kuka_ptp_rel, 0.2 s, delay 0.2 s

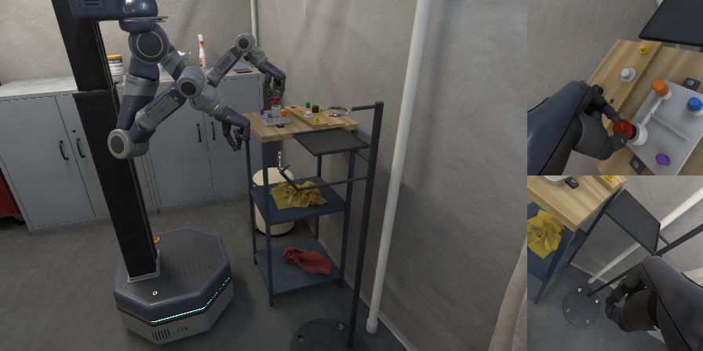R joints -4 -19 48 138 37 -91 -26, 287 -312 873, 0 0 -100, 100 0 0, 0, tips 14 38 123, 19 49 125, 6 44 68, -10 41 61, -21 40 55. L joints -12 38 -13 95 9 -94 1, 524 5 931, 0 0 -100, -89 46 0, 6, tips 14 -31 124, 15 -60 126, 7 -44 63, -10 -42 56, -22 -42 51. Torso joints 555. Base. Camera 102 -1210 1231, 25 86 -45, 95 -30 -4

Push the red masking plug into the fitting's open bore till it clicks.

L: PTP_REL {A1 -0.02, A2 -0.52, A3 -0.08, A4 -0.13, A5 -0.14, A6 0.66, A7 -0.01}
L: GRIP(0.0)
